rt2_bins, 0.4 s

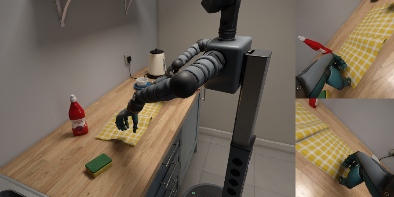R 430 -32 69, -1 0 -100, 95 33 -1, 37, tips 15 21 124, 21 73 126, 4 73 126, -12 74 122, -28 76 109. L 348 368 76, -4 2 -100, -99 14 4, 36, tips 15 -21 124, 21 -72 125, 4 -73 126, -13 -73 121, -28 -75 109. Camera -202 962 639, 53 -72 -45, -82 -58 -4

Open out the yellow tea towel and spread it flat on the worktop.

0 128 128 128 128 128 128 157 128 128 128 128 128 128 128 128 128 128 128 128 128 128 128 117 126 126 124 123 175 159 128 128 128 128 128 128 128 128 128 128 128 128 128 128 128
